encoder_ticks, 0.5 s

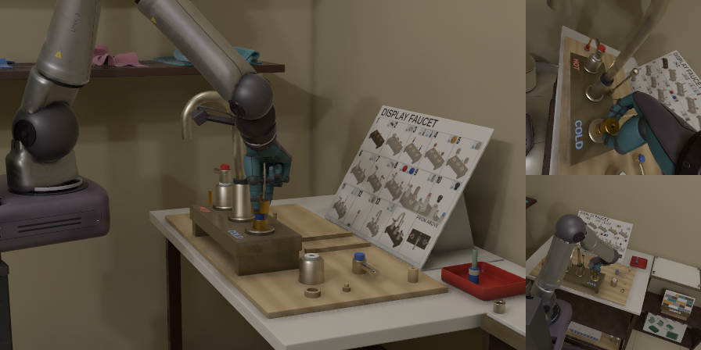R joints 59 23 17 115 43 48 -116, 401 -176 136, 0 0 -100, 75 67 0, 27, tips 16 24 124, 24 66 125, 6 66 125, -10 43 56, -22 42 51. Torso joints 712. Base. Camera -380 -1370 479, 54 82 -20, 84 -55 0
2716,2314,2237,3352,2533,2595,727,27,16,24,124,24,66,125,6,66,125,-10,43,56,-22,42,51,712,0,0,2048

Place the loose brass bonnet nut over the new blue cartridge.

2717,2334,2240,3358,2541,2573,708,12,17,44,119,22,55,122,6,56,121,-10,43,56,-21,42,51,712,0,0,2048
